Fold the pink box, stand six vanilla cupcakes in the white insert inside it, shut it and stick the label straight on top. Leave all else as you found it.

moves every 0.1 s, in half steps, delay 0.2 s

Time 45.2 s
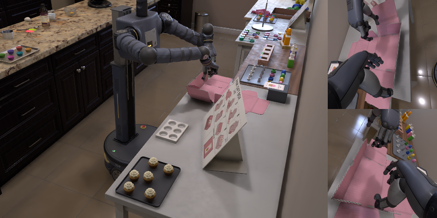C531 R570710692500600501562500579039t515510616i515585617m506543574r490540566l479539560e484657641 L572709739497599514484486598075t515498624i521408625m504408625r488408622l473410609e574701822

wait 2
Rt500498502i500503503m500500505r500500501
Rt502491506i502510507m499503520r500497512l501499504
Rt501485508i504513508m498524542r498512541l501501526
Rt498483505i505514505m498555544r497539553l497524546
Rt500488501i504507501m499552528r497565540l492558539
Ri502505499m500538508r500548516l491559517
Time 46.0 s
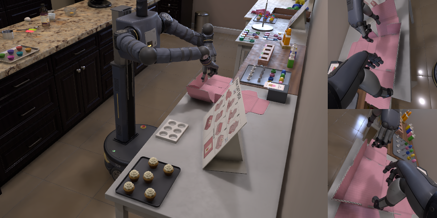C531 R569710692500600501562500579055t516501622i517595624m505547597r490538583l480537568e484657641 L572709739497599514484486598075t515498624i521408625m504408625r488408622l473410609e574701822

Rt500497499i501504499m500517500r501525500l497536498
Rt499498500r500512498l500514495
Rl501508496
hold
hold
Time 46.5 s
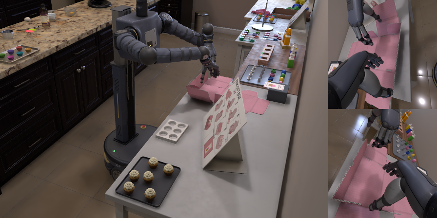C531 R569710692500600501562500579096t515487623i521606624m504606625r488604622l472600604e484657641 L572709739497599514484486598075t515498624i521408625m504408625r488408622l473410609e574701822

Li500499500m500501500
Lt500503500i498496500m500512499r500507499l499498499
Lt500508500i496491500m500532484r500532490l501516502
Lt500512499i495488499m501544461r502549467l505543490
Lt500511499m502532455r502541451l506549464
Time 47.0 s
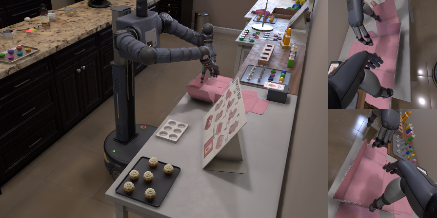C531 R569710692500600501562500579096t515488623i521606624m504606625r487607622l472604602e484657641 L572709739497599514484486598074t515500624i520405625m504416624r488413621l473411609e574701822

Li498496499m502514468r502519460l504530449
Lm501503487l500505465
Lm500501495l500498486
Lr500500498
Lr500500498l501500498
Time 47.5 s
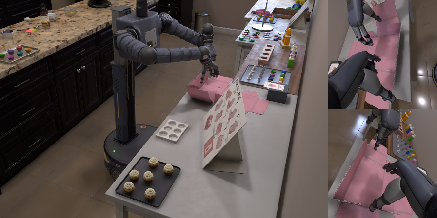C531 R569710692500600501562500579096t515488623i521606624m504606625r487607622l472604602e484657641 L572709739497599514484486598072t515512623i515395624m506456575r490460569l479462563e574701822

Lr500500498
Lr500500498l500500498
hold
Lr500499499l500500499
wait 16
R493506508t500505501i500495501m500497500r500498500l500498501 L498504507500496500500t500495502i500502501
R488514517t500509502i500494502m500498500r500493500l500495503 L495508514500492500500t500491502i500504501
R486520521t500521504i500489503m500495501 L495512519500492500500t500480504i500516504m500500498r500500498l500499498
R485520519t500505500i500494500m500495500r500497499l500499501 L493512520500492500500t500496501i500505501m500500501r500500499l500500499
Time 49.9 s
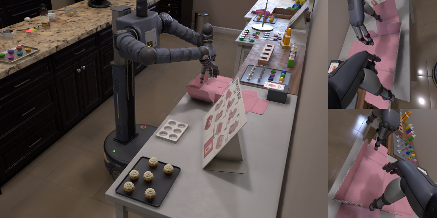C531 R569711693500600501562500579096t515491624i521603625m504605625r487605622l472603603e484657641 L572709740497599514482486597069t515510624i515396624m506456574r490460566l479461560e574701822

R487524515i500497499m500495500r500496499l500497502 L493512518502492499500t501500499i500504500m500500501
R487526515500502500500m500496499r500497500 L493510518503492500500m500500501r500500501
R488526514t500505500i500499500m500497500 L495510516501492502500i500501499
R489526511t500499500i501500500 L493512518500492500500t500499499i500503499
R492532509i500501500 L495512519500492500500t500496500i500504500
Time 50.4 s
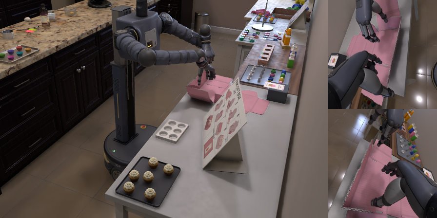C531 R565718698500600501562500578082t515499624i521596625m504597625r487597622l472597606e483660640 L570713745496599514474485595057t516503625i515405626m506456574r490460566l478461559e572703829

R492540506i500501500e500510500 L495510519501490502500t500495500i500505497
R495546504 L493512518503490500500t500495499i500505495
R494546502 L495512516502492499500t499495496i499505492
R494548502 L493512518500492500500t499494493i499504493
R494548502 L493510518501492502500t500496493i500504492
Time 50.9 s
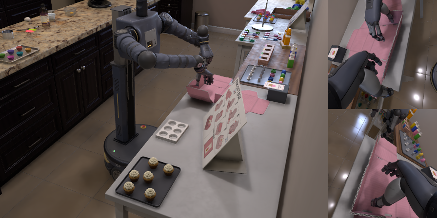C531 R563727699500600501562500578084t515498624i521596625m504597625r487597622l472597606e483662640 L568716749495599515467484593047t516497624i515413621m506456574r490460566l478461559e570703834

R495548504 L493510518503492500500t500496493i501503494
R495544504 L495512516502492499500t500494496i501503500
R496528501 L493512518500492500500t500487497i501511499m500500498r500500498l501499499
R493528498 L496512518501492502500t500496493i500503495m500501500r501500500l501500500
Rm500503501 L499512516501492502500m500500501r500500501
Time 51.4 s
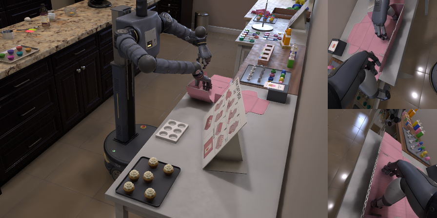C531 R562736700501600500562499578084t514496624i521596625m504594624r487597622l472597606e483668641 L566719755494599515459484590032t515485614i516422614m506456574r490460566l479461559e567704840

Rt501502501 L498512514501492502500t500502500i500498500m500500501r500500501
L499508508t501491499i502509497m500500497r500500498l500499498
Rt502503501m500504502 Lt500500498i500499499m500500499r499500500l500500501
Lm500500501r500500501l500500501
Rm501505502 Lr500500501
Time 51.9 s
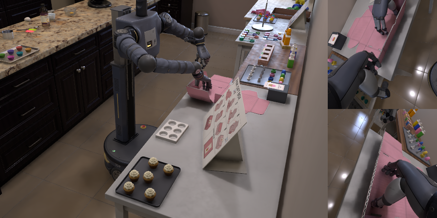C531 R562736700501600500562499578084t514496624i521596625m504594624r487597622l472597606e483668641 L565721758492599515455483587022t516480610i517428608m506457573r490460565l479461558e565703844

Rt502503500
Rm500506502 Lt500501500
Rt502503500 L505502496
L508502497
Rm500506501 L508502497
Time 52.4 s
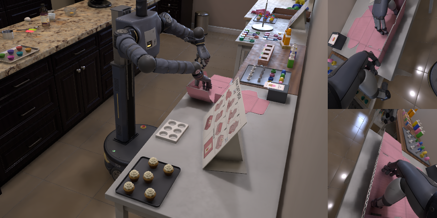C531 R562736700502600501562498578084t514497624i521596625m504595625r487597622l472597606e483669641 L565721758492599515455483588030t515484607i516422608m506457575r490460566l479461560e565703844

hold
Rm500506501
hold
Rt503503501m500507501 L500518500496498498500
L492550506491498495500
L495558504491496495500
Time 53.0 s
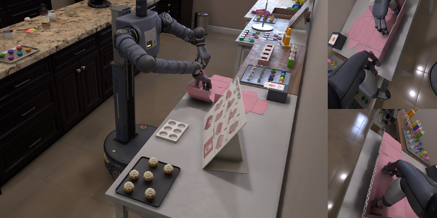C531 R562736700502600501562498578084t514497624i521596625m504595625r487597622l472597606e483669640 L566721758492599515455483588030t515484607i516422608m506457575r490460566l479461560e565703844

L515532491495490496500
Rt503503501m500507500 L537506476500486500500
L551498468502484503500
Rm500508500 L554498459502480503500
L549496445501472502500
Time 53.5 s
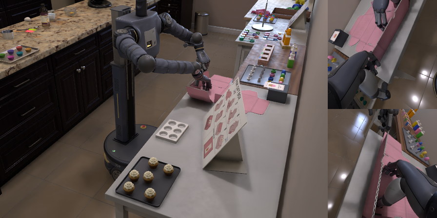C531 R562736700502600501562498578083t514497624i521596625m504596625r487597622l472597606e483668641 L569729756494599510447489584030t515484607i516422608m506457575r490460566l479461560e561707845

L533496434500464500500
L507496427500462500500
L482496428502464499500t501497500i500501500
Rt503503501 L470496435502466499500t501495500i501504499m500500499r500500499l500500499
L473498448500474500500t501490498i502510497m500500497r500500497l500500497
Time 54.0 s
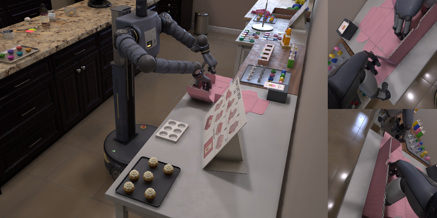C531 R562736700501600500562499578083t515497624i521596625m504596625r487597622l472597606e483668641 L576728740491599508425488565030t515484607i516422608m506457575r490460566l479461560e566714821

Rm500509501 L482500466t501483495i503517494l501500497
L493504480t501485495i502514495m500500497r500500497l501499497
L499506486t502488496i502511497m500500497r500500497l501499497
Rt503502500 L500506487500504500500t501497500i500502501m500500497r500500497
Rm499509501 L499504488t501498501i500501502m500500497r500500497l500500498
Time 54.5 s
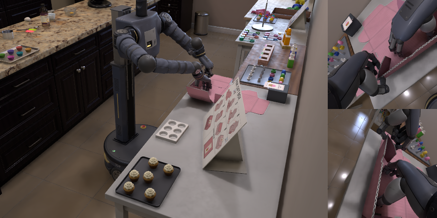C531 R562736700501600500562499578083t515498625i521596625m504596625r487597622l472597606e483668641 L570727731490599506416488553008t516470604i518437603m506457571r490460563l479461556e565716810

L500504490501504502500i500501502m500500497r500500497l500500498
L502506493i500503501m500500497l500500498
L504506492500502500500t501496499i501504499m500500497r500499498l500499498
Rt504502500 L502506493500504500500i501505499m500500497
Rm499510500 L502506493t501494499i501505499m500499498r500499499
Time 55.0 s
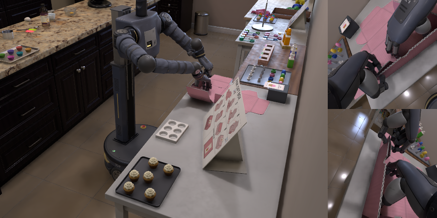C531 R562736700502600500562499578083t515498624i521596625m504596625r487597622l472597606e483669641 L569728728490599507418488556003t517466605i519440605m506457566r490460559l479460553e565716808

L504506492r499499499l500499499
Rt504502501 L504506492501502502500t501493498i500505499m500499499
L502506493501504502500t501493497r500499499
Rt504502501m500508501 L502506493t501492497i501506498r500499499
L501506494500502500500r500498499
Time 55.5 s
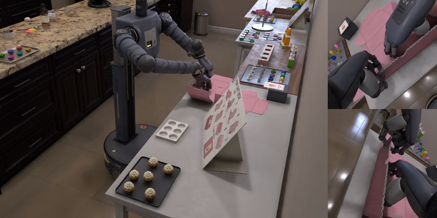C531 R562736700502600500562499578084t515497624i521596625m504597625r487597622l472597606e483669641 L569728727490599507419488558000t517464605i519443605m506455563r490458557l478458551e565716808

hold
Rm500506501 Lt501494498
Rt504503501m500505501 Lt501495499i500504499
Rt503503501m500505500 L502508493501502502500t501497499i501502499
Rt501508501i500497500m501500500 L508510494t500499500i500501500
Rt501513501i500494501m500497500 L511510494502504503500t500501500i500499500
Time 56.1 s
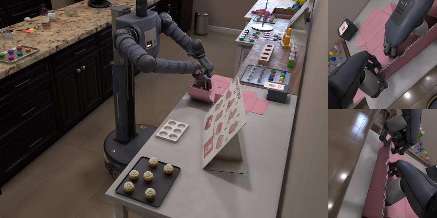C531 R562736700502600501562498578086t515497624i521596625m504600625r487597622l472597606e483669641 L570728727491599507419489558000t517464605i519443606m506455563r490457556l478458551e565716808

Rt501520501i500491501m500495500 L515508496t500502500i499497500
Rt501517501i500494501 L516508498501502502500t500500499i500499500
Rt501514502i500495501m500495501 L516508498501502502500t500501500i500498500
Rt501509501i500497500 L513490500501508502500t499506500i499492501m500500502r500501502l500501501
Rt501505501i500499500m500498501 L512452503499518498500t498512500i498486501m500501506r500502503l500501504
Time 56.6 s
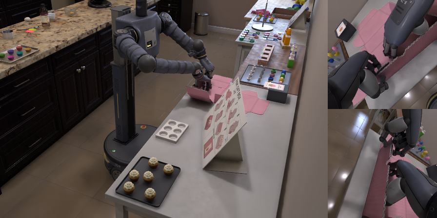C531 R562736700501600500563499578082t514499625i521593626m504599625r487597622l472597606e483668641 L571729726490599508421487560004t518467606i518441606m506455563r490457556l478458551e565716808

Rt500503500 L512432509496526495500t498511500i498486501m500500506r500502507l500501503
Rt500502500i500501500 L512446516494530495500t499510501i499490500m500500506r500500505l501501505
R495522496t500501500i500502500m501500500 L518472527495532496500t499505500m500500506r500501503l500500503
R498504497e499492498 L528490539493532498500t500501500i499500500m500501505r500500502l500500503
R512494496t501500500e508490504 L532498548492534496500i500502500r500500502
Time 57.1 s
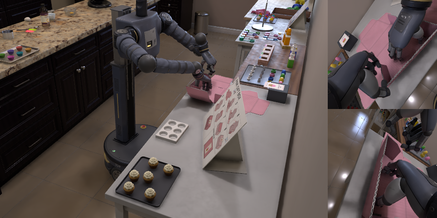C531 R562736700501600500563499578080t515500625i520592626m503598625r487597622l472597606e483668641 L573718728494600507433491574025t516480607i516425607m506456569r490459562l478460555e569711811

R536492498t500498500i501502500 L533498556492534496500r500500502l500500502
R554492499t500497500i501502500m500498501 L535496559492534496500t500501500i500499500r500500502
R560498499 L535498559492534496500l501500501
R552508498 L535502556492534496500r500501501l501501501
R532526496 L534504547493534498500
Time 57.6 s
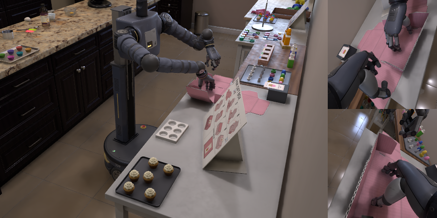C531 R569735699500600501562500578082t515499625i521595626m504598625r487597622l472597606e488668643 L581716741499600501459498591025t516481606i516425607m506457574r490459565l478460558e568707832

R512532496 L533508540492534499500
R501530494 L536516530492534499500
Rm498503500 L544526521493534500500
L551532517493536500500
L549536515491536502500
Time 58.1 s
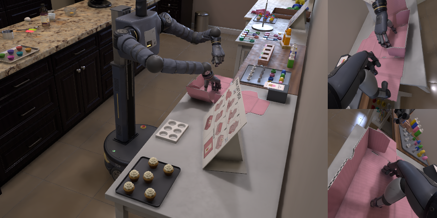C531 R576736700501600501562499578083t515496625i521596626m505594625r487597622l472597606e493672648 L590717753500600494489506599027t516482607i516424607m506457574r490460566l479461559e564703847

Rt499502500m498504501 L547538515491534502500
R497528492i499501499 L544540511492534499500
Rt499503500m498503502 L539542508492534499500
Rt498503500 L531548501493534500500
L522558499497532500500
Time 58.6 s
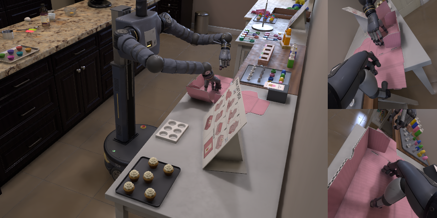C531 R577736700501600501562499578085t516496624i521596625m504596624r487597622l472597606e493671648 L603727758496599485524515596027t516482607i516424607m506457574r490460566l479461559e564705842

Rt498503500 L514554495500526500500
Rt498504500 L508532497
Rt498504501
hold
Rt497504501m498501502
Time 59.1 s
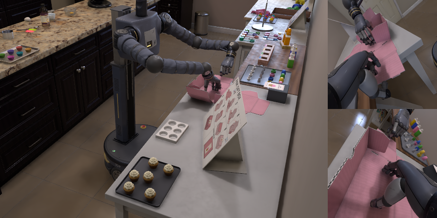C531 R577736699501600501562498578085t516496624i521597625m504597625r487597622l472597606e493672647 L606738758492598484544518588027t516482607i516424607m506457574r490460566l479461559e566708836

hold
hold
Rm498501501 L506506498
Rt497505501
hold
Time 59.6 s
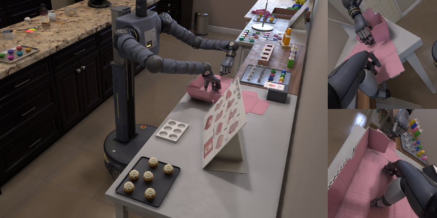C531 R576736700502600501562498578085t516496624i521597625m504597626r487597622l472597606e493672647 L606738758493598484543518588027t516482607i516424607m506457574r490460566l479461559e566708836

L505502496
hold
Rm498501501 L505504496t500497500i500503500
Rt497505500 L509512498488502507500t500498500i500502500
L513522500475504514500i500502500
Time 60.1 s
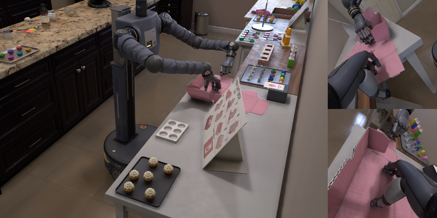C531 R576736700501600501562498578085t515497625i521597625m504597625r487597622l472597606e493672647 L606738758493598484543518588026t516482606i516425607m506457574r490460566l479461559e566708836

Rt497505500 L512526499468502517500t500499500i500502500
L505526494468500517500t501496499i501504499m500500498r500500498l500500498
L498516484479500511500t500501500i500501500m500500501r500500501l501500500
Rt496506501m498500501 L489504473489500506500t500498499i500503499m500500499r500500499l500500499
L490486475498500501500t500497500i500502501m500500501r500500501l500500501
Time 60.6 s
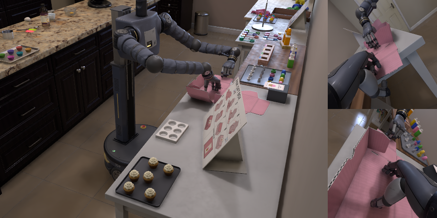C531 R576736700501600501562498578085t515496624i521597625m504597625r487597622l472597606e493672647 L606742757481591462541543581021t517478606i517429607m506457573r490460565l479461558e564712833

L494476482t500498500i500502500
Rt496507501 L500464487504500499500t501496499i501504499m500500498r500499498l500500499
L500458487t501496499i501504499m500500497r500500497l501500497
L499466488499500498500t501494499i501505499m500500497r500500497
L498482491498498497500t500497499i500502499m500500497r500500497l501499497
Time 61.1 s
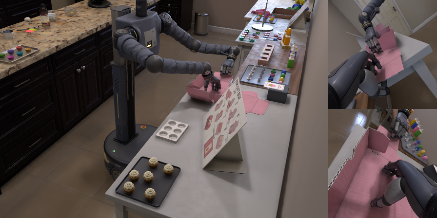C531 R576736700501600501562498578085t515496624i521597625m504597625r487597622l472597606e493672647 L604734752480590461541543580015t517475605i518433606m506457572r490459564l479461558e564712832

L501492494498498497500t500497499i500502499m500500497r500500497
L504494495498498497500t500499500i499500500m500500497r500500497l500500498
L504494495496498495500t500498500i500501500m500500497r500500497l500500498
Rm499499501 L504494495498496494500t501500500i500499500m500500497l500500498
Rt496508500 L502496496499496496500t500499499i500501500m500500497r500499497l500499498
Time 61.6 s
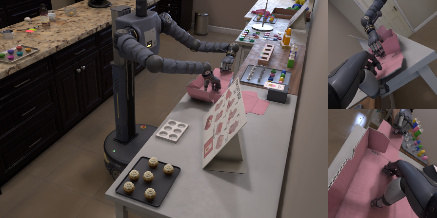C531 R576736700501600501562499578085t515497624i521597625m504597625r487597622l472597606e493671647 L603730751485590459541544580010t517472605i518436606m506457567r490460559l479460554e563712834

L502496496498498497500t500500499i500499500m500500497l500499498
L502496496498498497500t500499500i500501500m500499498
Rm499499502 L502494493498498494500t500499500r499499499l500499499e500496513
L502492493498496494500t501496499i501506499m500499499
L502488493499496496500t501493498i501506499r499498499
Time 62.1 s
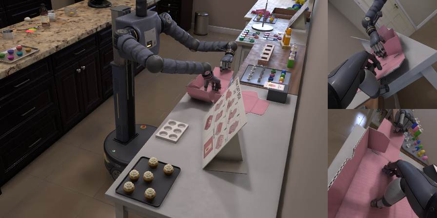C531 R576736700501600501562498578085t515496624i521597625m504597625r487597622l472597606e493672647 L603728750490589456541544580010t517471605i518436605m506456563r490459557l478459551e562712836

Rm499498502 L496478485511498491500i501505499
Rt496509501 L490464475525500486500t501494499i501504500
L484452459533500484500t500495499i500503500
L478448449533500484500t500495499i500503500
L471452436533500484500t500495499i500503500
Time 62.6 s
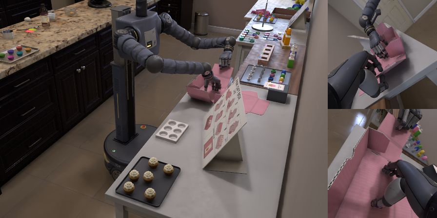C531 R577736700501600501562498578084t514498624i521597625m504597626r487597622l472597606e493672647 L600720746500595469544527586000t518464604i519444605m506455563r490457556l478458551e567707835

Rt498507501 L465458428533500484500t501494499i501503500
L463470422535500483500t501493498i501503500
Rt499506501 L462484421535500483500t501492497i500503499
Rt500505501m498499500 L464498424533500484500i500503500
Rt500504501 L466508430533500484500
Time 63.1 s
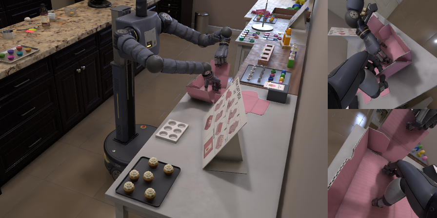C531 R577736700501600501562498578082t513500624i521597625m504596626r487597622l472597606e493672647 L591709729516599500545492589000t517464605i520448605m506454563r490457556l478458551e578696815

L471516439531500484500
R497530492500500503500t501503501 L478520449527500486500i500501499
L488518469518500494500t501491496
Rt502503500 L499514486507500500500
Rt502502500m499499501
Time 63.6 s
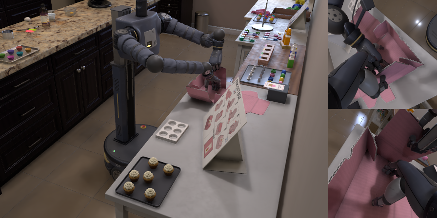C531 R577736700501600500562499579081t513500625i521597625m504596625r487597622l472597606e494671648 L584710717529592525542464583000t517465606i520450604m506454563r490457556l478458551e579689794

Rt502501500 L506510498498500501500
Rt503501501
Rm499499502
R505504496500500500500t503500500 L505504496500500500500
Rt504500500
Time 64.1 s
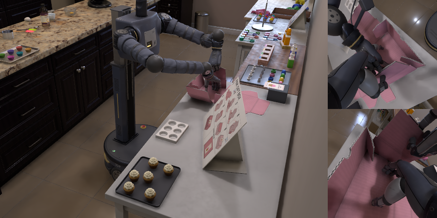C531 R577736700501600500562499579082t513499625i521597625m504596625r487597622l472597606e493671648 L584710717530592526542463583000t517465606i520450604m506454563r490457556l478458551e579689793

Rt502498500
Rt499498499m500501500 L503504500500500503500
Li500501500
hold
Rm500502500
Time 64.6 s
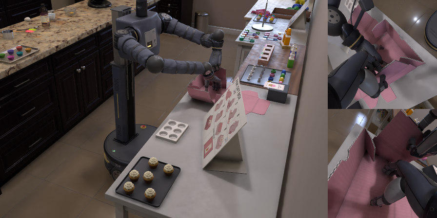C531 R577736699502600501562499579082t516498624i521597625m503595626r487597622l472597606e493672648 L584710716530592526542463583000t518464606i520449605m506454562r490457556l478458551e579689793

Rt500499500m500502500
R497508500500500503500m501502500 L501508502
R496512498m501502500
R494518499 L500510503500500503500
R494522499498500504500m501502500 L501512504498500504500i500502499
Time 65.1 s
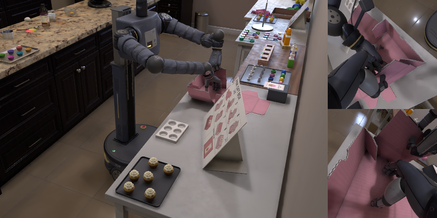C531 R577736699501600501562498578084t515497624i521597625m503596625r487597622l472597606e493672648 L584710716530592526542463583000t518464606i520449605m506454562r490457556l478458551e579689793

R493528498 L501512504t501492496
R490532497498500504500 L501514504501500504500
R490534497 L500514503501500504500
Rm501502501 L500514503
Rm501502502
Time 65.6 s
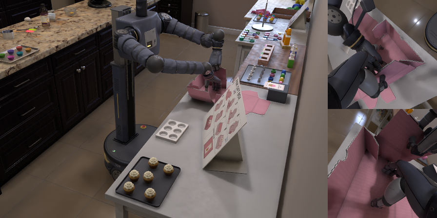C531 R577736699501600500563499578084t514497624i521597625m504596624r487597622l472597606e493672648 L584710716528592525542464583000t517464606i520449605m506454561r490457556l478458551e579689793

Rt501500501
Lt502493497
L504512505497500502500t501496498i500501499m500500501
Rm502503502 L503510508494500505500t500501500i500499500
Rt502500500 L506506511492502506500t500502500i500498500
